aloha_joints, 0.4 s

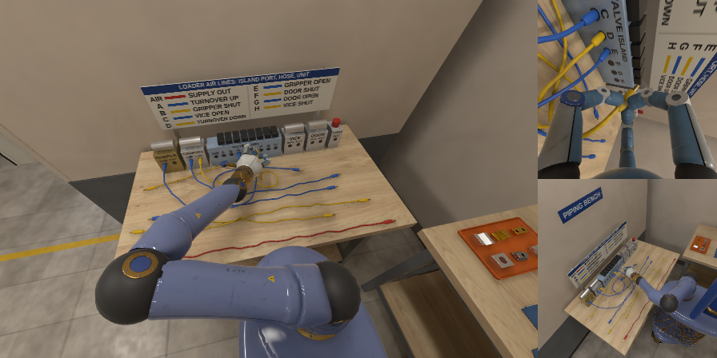R joints -87 65 -72 130 31 -14 74, 574 62 147, 85 -41 -34, 6 -56 83, 9, tips 0 -14 132, 8 4 129, -12 7 133. Torso joints 543. Base. Head -12 52. Camera 13 135 710, 60 -13 -79, -21 -98 0
[-1.513, 1.129, -1.252, 2.276, 0.539, -0.250, 1.285, 0.06, 0.000, -0.014, 0.132, 0.008, 0.004, 0.129, -0.012, 0.007, 0.133, 0.543, 0.000, 0.000, 0.000, -0.209, 0.907]

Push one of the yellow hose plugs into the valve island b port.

[-1.470, 1.209, -1.201, 1.954, 0.548, 0.102, 1.234, 0.00, -0.001, 0.000, 0.121, 0.006, 0.003, 0.130, 0.004, -0.008, 0.115, 0.543, 0.000, 0.000, 0.000, -0.209, 0.906]
